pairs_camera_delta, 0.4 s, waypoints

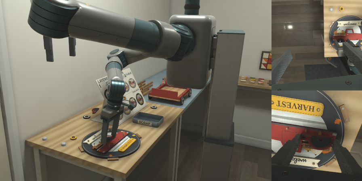R -129 226 1193, -17 92 36, -45 25 -86, 81. L -284 -134 955, -2 96 29, 35 -27 90, 128. Base. Camera 636, 2 -96 -29

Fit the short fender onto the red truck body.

R: position x=+0 y=+2 z=+2 rotation rx=-0.1 ry=-0.1 rz=+0.0 grip=-10 | L: position x=+0 y=+0 z=+0 rotation rx=-0.1 ry=+0.0 rz=+0.0 | base forward=+0 left=+0 turn_left=+0.0
